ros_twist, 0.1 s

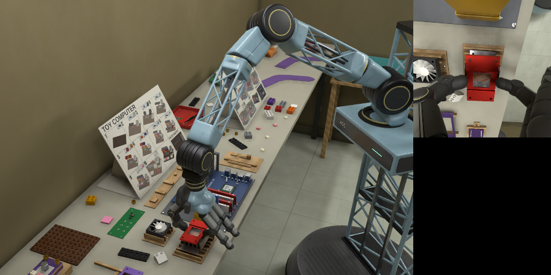R 793 140 52, 0 0 -100, -77 64 0, 51, tips 0 -39 160, 30 122 159, 0 36 162, -30 125 157. Camera 1098 1171 1015, -27 -82 -50, -95 30 1

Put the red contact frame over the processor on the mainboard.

twist: {linear: {x: 0.000, y: 0.000, z: 0.000}, angular: {x: 0.00, y: 0.00, z: 0.00}}
gripper: {position: 0.047}
thumb: {thumb_x: 0.000, thumb_y: 0.008, thumb_z: -0.009}
index: {index_x: 0.000, index_y: 0.000, index_z: 0.000}
middle: {middle_x: 0.000, middle_y: -0.025, middle_z: -0.010}
ring: {ring_x: 0.000, ring_y: 0.000, ring_z: 0.000}
